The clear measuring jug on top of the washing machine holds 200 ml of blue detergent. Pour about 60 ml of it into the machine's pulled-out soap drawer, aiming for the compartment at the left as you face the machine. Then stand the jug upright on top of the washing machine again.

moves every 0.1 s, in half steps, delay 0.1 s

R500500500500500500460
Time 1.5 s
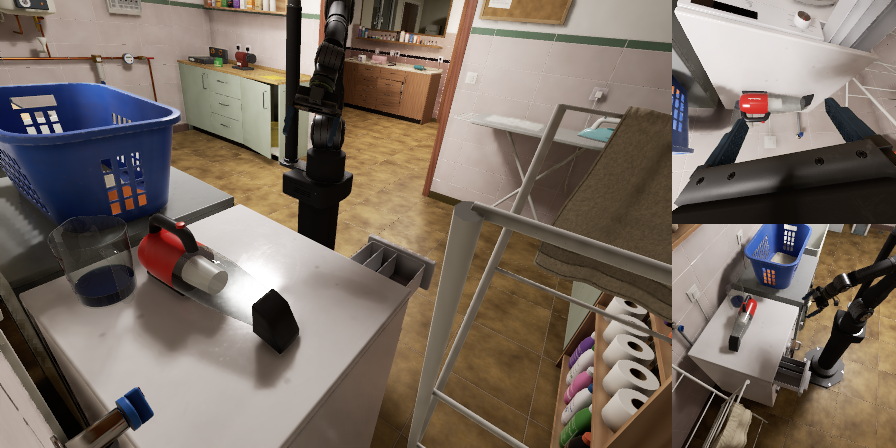C531 R487566465481577439598511483110

R499500498500500500460
R498500497499502498460
R493502493499506496500
R488504489500512493460
R480504482499518488467
R475504474500522486500
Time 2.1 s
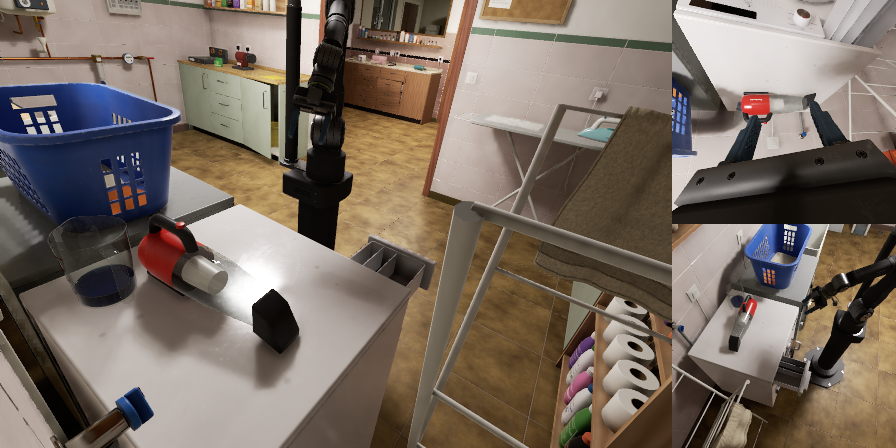C531 R486566464481578440597508479070

R467506466499528481500
R465506466498530479500
R464506464498534479500
R464506464498534479500
R462508463498534479500
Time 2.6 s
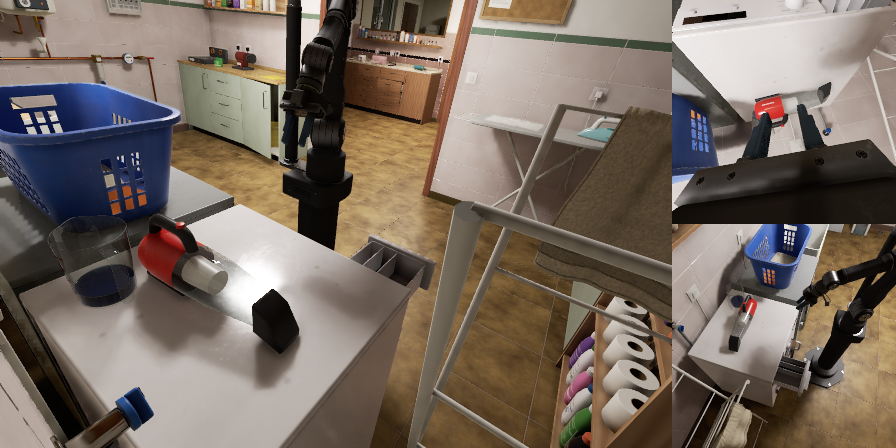C531 R478568456480580444589492456038

R462506463498534479500
R463508460498534479500
R462508463498534479500
R464506464498534479500
R461506461498536479500
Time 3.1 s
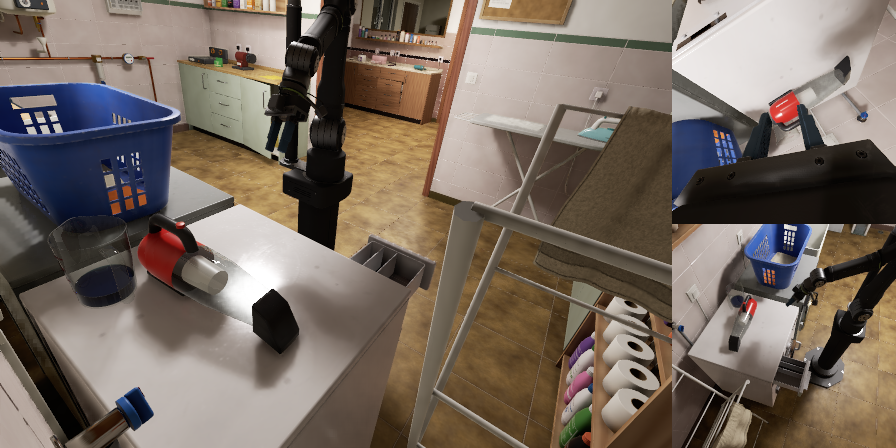C531 R468570446479583449569476432038

R462508463496534481500
R462508463496534481500
R462506463496534481500
R464506462496536481500
R462506463498536482500
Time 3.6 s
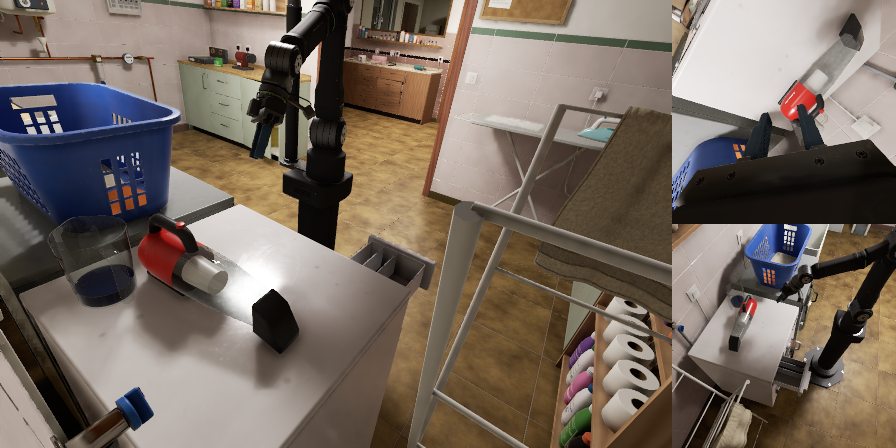C531 R459571436479586454539464415038

R464508462498536482500
R461508461499536481500
R461508461496536481500
R462506463498534482500
R464506462498536482500
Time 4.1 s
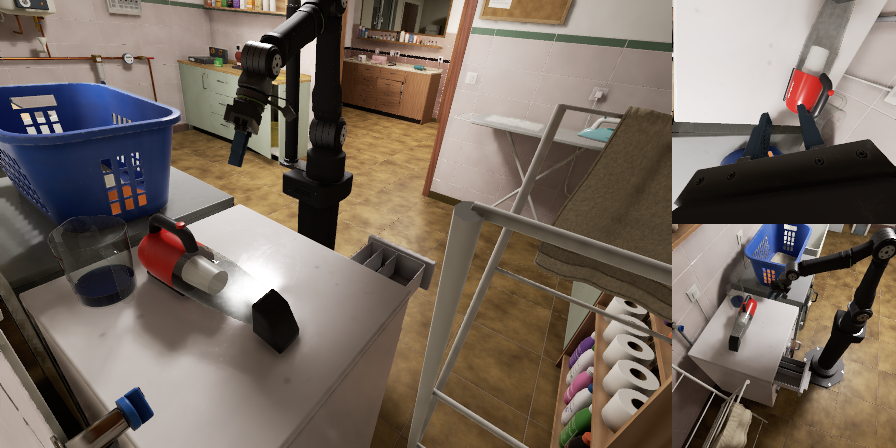C531 R449573427480589459504458409038

R462508463498536482500
R464508462498536482500
R464506462498536482500
R463506460498536482500
R462506463497534485500
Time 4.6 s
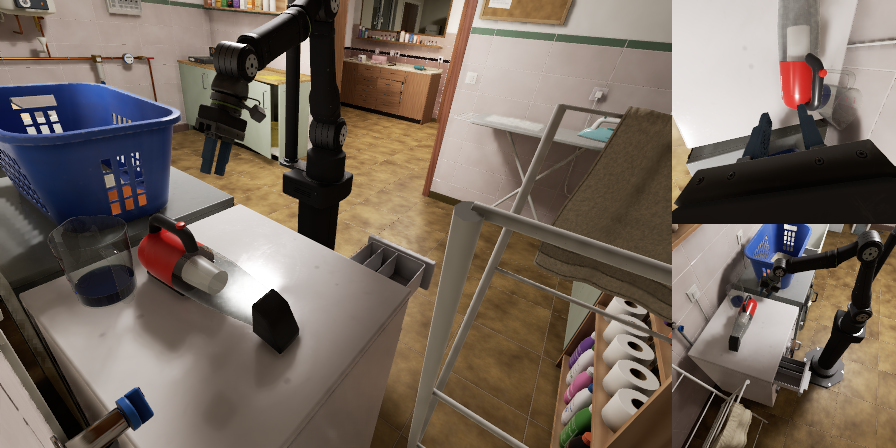C531 R439575417482591463468459415038

R461508461499536484500
R464506462498536482500
R464508462498536482500
R462506463499536484500
R461508461499536484500
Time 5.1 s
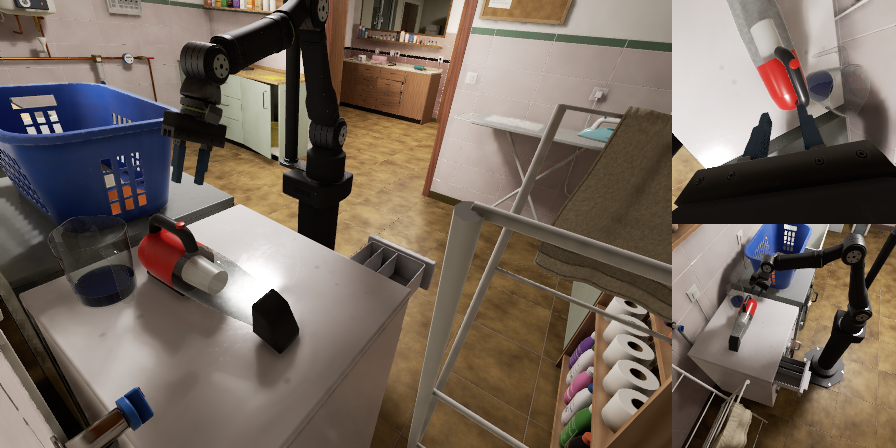C531 R430577407485593467436465431038

R463508460499536484500
R464508462499536484500
R463506460497536485500
R460508459499538484500
R463512460500538486500
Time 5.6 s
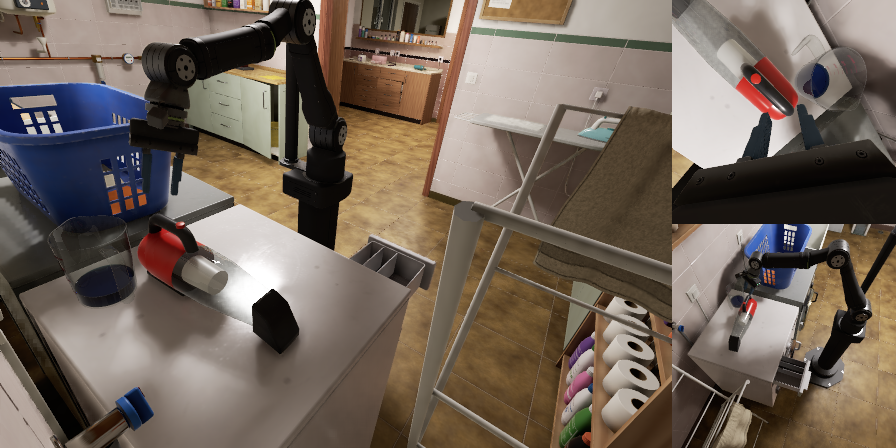C531 R420579397489595470413476456038

R463516460500536486500
R464518462500534486500
R466520465500532486500
R473520470499528488500
R480516477499522491500
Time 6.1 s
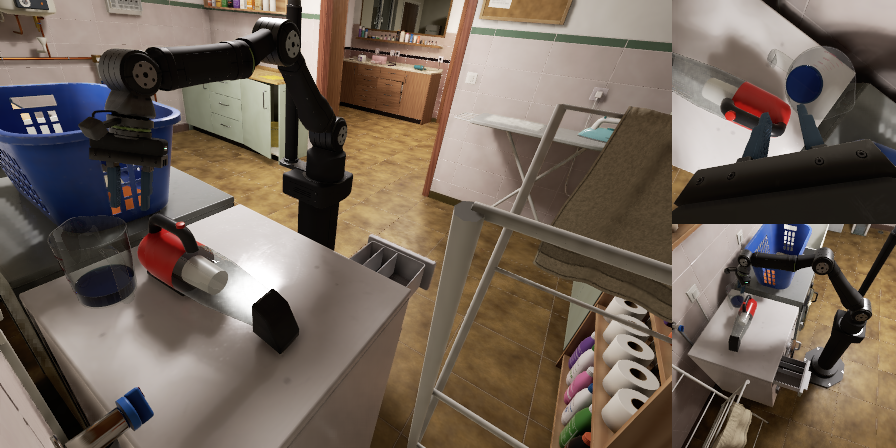C531 R411582387492596474402488486038

R485512486499514496500
R492506491499508498500
R497502495
hold
R499500498500500500500
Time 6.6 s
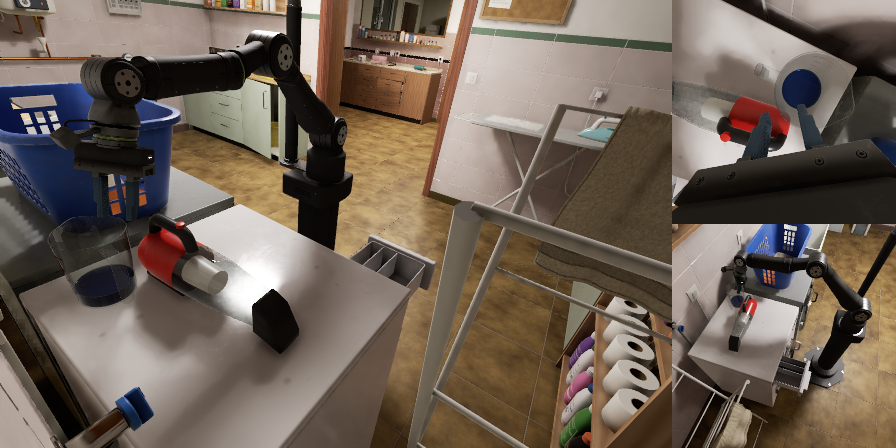C531 R407585383493596474400493498038

R500500500
hold
R502502499
R505506497
R508518494
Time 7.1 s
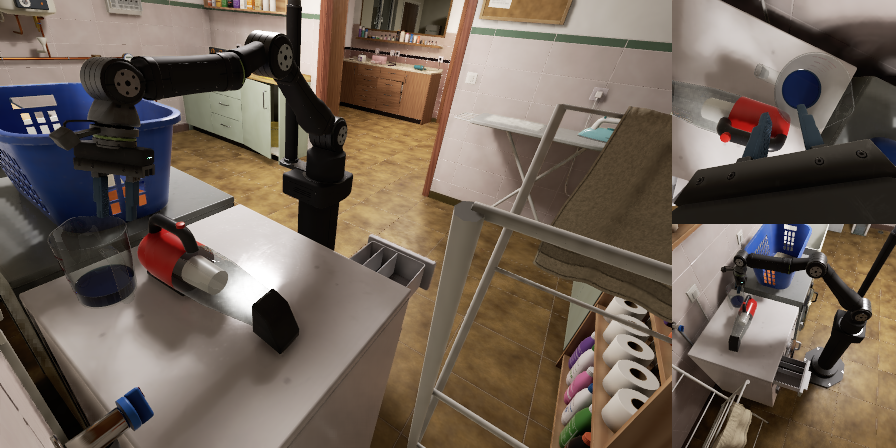C531 R407585383494596474400493498038

R510532490
R508544487
R504548485
R500546486
R498540489
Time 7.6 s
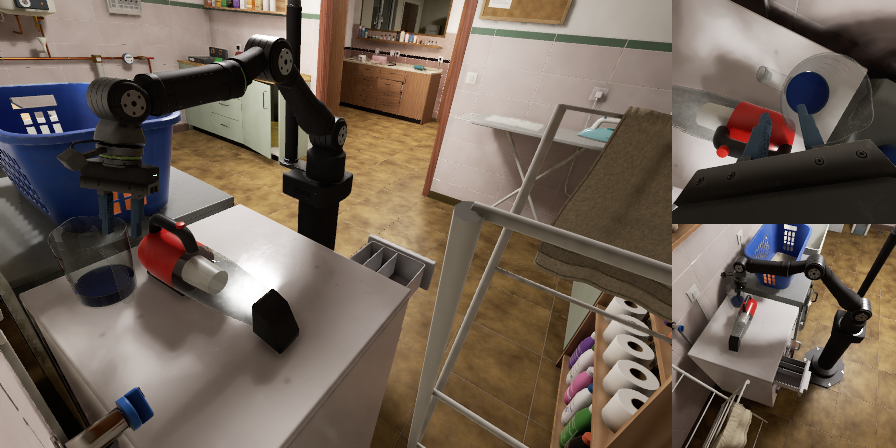C531 R409594380494596474400493498038

R498526494
R499516496
hold
hold
R498500501500500500462
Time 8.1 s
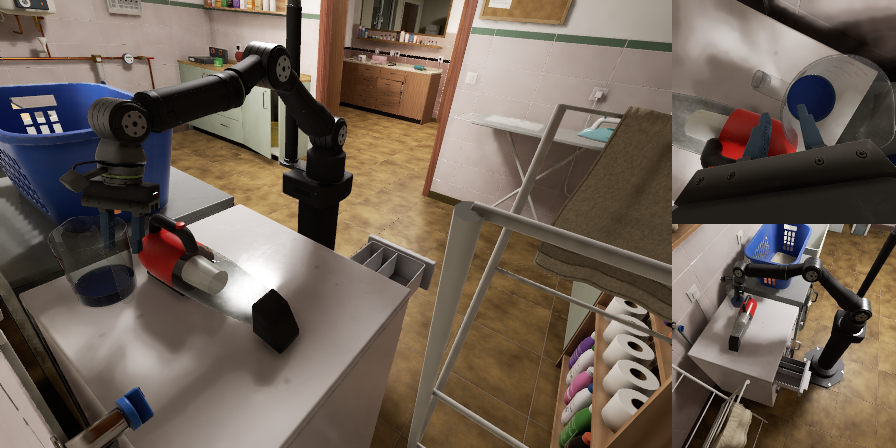C531 R409600378494596474400493498038

hold
hold
hold
hold
hold
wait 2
